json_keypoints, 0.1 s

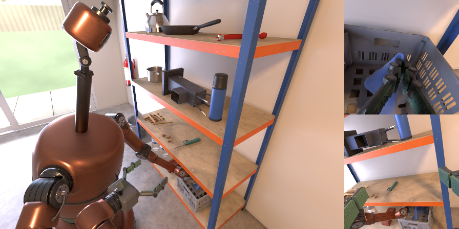R 488 -73 911, 45 89 -7, 89 -45 -3, 138. L 774 491 284, 85 38 -38, 41 -91 0, 4. Camera 659 -537 1455, -16 85 -49, 98 18 -1
{"right": {"points": [434.5, -179.5, 919.8, 417.8, -36.9, 912.9, 558.8, -108.2, 908.9]}, "left": {"points": [672.0, 446.2, 328.9, 778.5, 480.3, 283.8, 768.7, 502.4, 283.8]}}

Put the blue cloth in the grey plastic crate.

{"right": {"points": [434.3, -179.5, 919.8, 417.7, -37.0, 913.0, 558.6, -108.3, 909.0]}, "left": {"points": [672.2, 446.0, 329.3, 786.7, 462.4, 284.2, 761.1, 520.0, 284.2]}}
